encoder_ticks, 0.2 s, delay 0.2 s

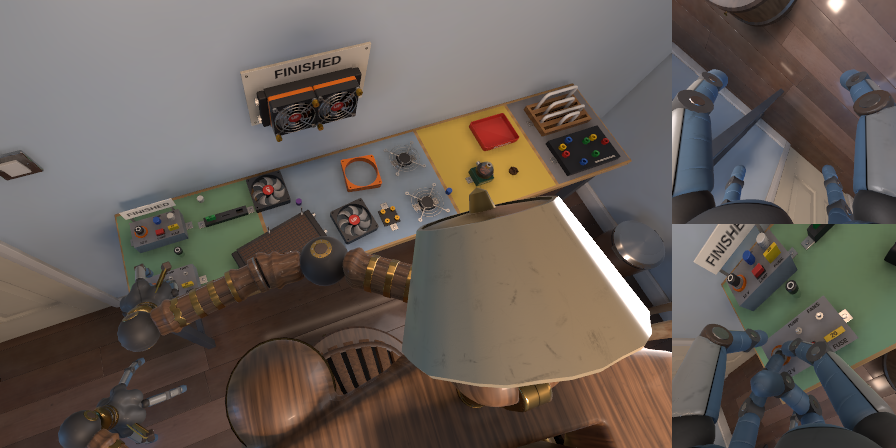R joints -50 74 -84 54 -142 87 92, 430 565 944, 56 13 -82, -80 -19 -57, 0, tips 0 -45 179, 14 -6 180, 0 -26 113, -10 -4 178. L joints -28 -44 79 106 57 -93 -39, 167 680 733, 18 -17 -97, -98 -6 -17, 195, tips 0 110 179, 110 0 179, 0 -110 179, -110 0 179. Torso joints 359. Base. Camera 75 211 2048, 37 -15 -92, -23 -97 7
1481,2894,1096,2660,438,3035,3100,0,0,-45,179,14,-6,180,0,-26,113,-10,-4,178,1725,1549,2950,3255,2698,988,1601,195,0,110,179,110,0,179,0,-110,179,-110,0,179,359,0,0,2048

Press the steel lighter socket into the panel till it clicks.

1465,2885,1090,2610,436,2966,3054,0,0,-45,179,10,0,179,0,-26,113,-10,-1,179,1725,1549,2950,3255,2697,988,1600,195,0,110,179,110,0,179,0,-110,179,-110,0,179,360,0,0,2048
